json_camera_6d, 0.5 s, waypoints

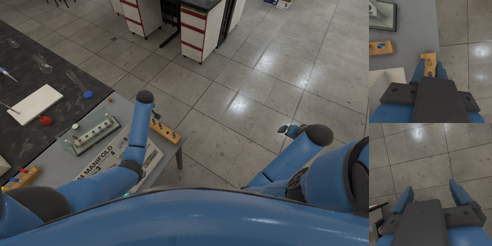R 507 60 720, 28 9 96, 82 50 -28, 94. L -230 -68 887, -25 19 95, 77 -56 31, 29. Base. Camera 885, 0 -48 -88
{"right": {"position": [0.507, 0.060, 0.720], "rotation": [0.507, -0.859, -0.068, 0.816, 0.504, -0.282], "gripper": 0.094}, "left": {"position": [-0.230, -0.068, 0.887], "rotation": [-0.588, -0.809, 0.007, 0.770, -0.557, 0.311], "gripper": 0.029}, "base": [0.000, 0.000, 0.000]}

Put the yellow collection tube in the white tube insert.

{"right": {"position": [0.507, 0.060, 0.720], "rotation": [0.507, -0.859, -0.068, 0.816, 0.504, -0.282], "gripper": 0.094}, "left": {"position": [-0.230, -0.045, 0.928], "rotation": [-0.579, -0.815, 0.003, 0.776, -0.550, 0.309], "gripper": 0.029}, "base": [0.000, 0.000, 0.000]}
